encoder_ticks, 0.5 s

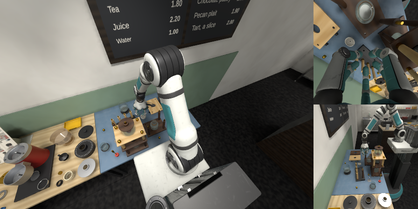R joints -5 27 118 11 34 -93, 517 68 235, 0 10 -99, 2 99 10, 37, tips 0 -26 146, 25 -9 147, 16 21 147, -16 22 147, -25 -8 146. Torso joints 852. Base. Head -25 52. Camera 11 155 972, 56 -26 -79, -42 -91 0
1990,2356,3395,2169,2440,994,37,0,-26,146,25,-9,147,16,21,147,-16,22,147,-25,-8,146,852,0,0,2048,1764,2639

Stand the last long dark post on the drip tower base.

1826,2423,3257,2094,2500,1222,37,0,-27,146,26,-9,146,15,21,147,-16,22,147,-25,-8,146,852,0,0,2048,1764,2639
